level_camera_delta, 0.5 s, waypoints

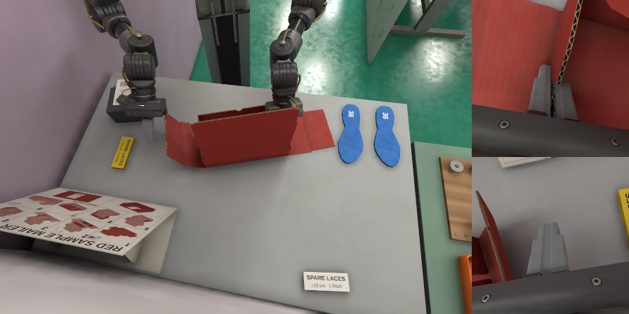R -307 688 370, -4 74 -67, -100 3 9, 0. L 118 779 421, 6 90 -43, -99 -1 -15, 3. Base. Camera 798, -5 92 40, 100 6 0

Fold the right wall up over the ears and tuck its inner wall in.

R537521507501519459560 L500510500500498499497 B500500500
